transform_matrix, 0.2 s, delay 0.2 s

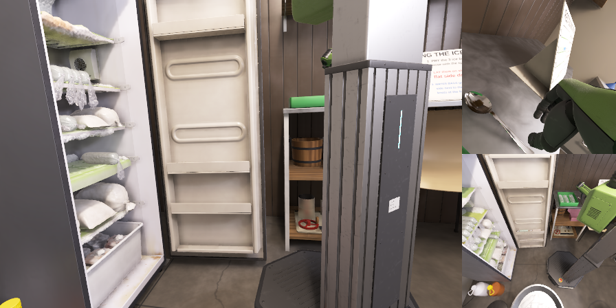R 396 -620 936, -7 -12 -99, -49 -86 14, 25, tips 15 27 124, 21 67 125, 4 67 126, -13 68 122. Base. Camera -482 627 882, 86 -47 -19, -49 -87 -5
matrix: 0.868 -0.492 -0.070 0.396 -0.497 -0.860 -0.116 -0.620 -0.004 0.136 -0.991 0.936; gripper: 0.025; thumb: 0.015 0.027 0.124; index: 0.021 0.067 0.125; middle: 0.004 0.067 0.126; ring: -0.013 0.068 0.122
base: 0.000 0.000 0.000

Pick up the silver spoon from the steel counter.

matrix: 0.747 -0.662 0.057 0.424 -0.657 -0.748 -0.093 -0.642 0.105 0.032 -0.994 0.943; gripper: 0.026; thumb: 0.015 0.026 0.124; middle: 0.004 0.068 0.126
